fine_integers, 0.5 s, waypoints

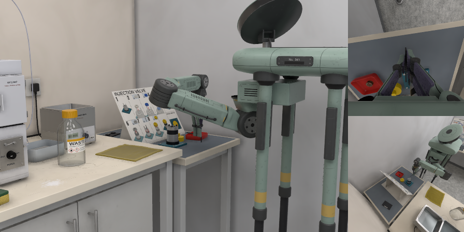R 532 -137 76, 1 0 -100, 19 98 0, 3. Base. Camera -437 1522 477, 55 -82 -16, -83 -56 0
53240,-13667,7568,2990,31195,-15,279,0,0,0

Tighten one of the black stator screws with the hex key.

54674,-13403,12360,-12183,28903,-51,22,23,-10,-1
